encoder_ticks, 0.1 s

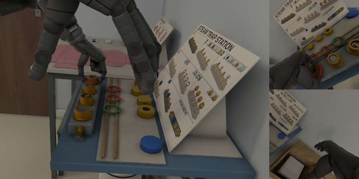R joints 106 60 -55 99 -101 104 -147, 473 -339 282, 0 0 -100, 100 0 0, 96, tips 15 -12 123, 21 106 124, 4 106 125, -13 107 122, -28 104 102. L joints 115 57 -110 125 63 -68 74, 464 205 49, 0 0 -100, -100 2 0, 30, tips 15 -15 124, 15 -76 125, 7 -44 67, -10 -41 59, -22 -41 54. Torso joints 246. Base. Camera 478 -603 386, 15 90 -41, 99 -12 11
3253,2734,1426,3174,903,3233,380,96,15,-12,123,21,106,124,4,106,125,-13,107,122,-28,104,102,3361,2700,800,3471,2759,1274,2884,30,15,-15,124,15,-76,125,7,-44,67,-10,-41,59,-22,-41,54,246,0,0,2048

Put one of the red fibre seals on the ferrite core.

3253,2734,1426,3174,903,3233,381,96,15,-12,123,21,106,124,4,106,125,-13,107,122,-28,104,102,3358,2701,799,3472,2755,1276,2886,15,16,-21,124,16,-69,125,7,-45,67,-10,-41,59,-21,-41,54,246,0,0,2048
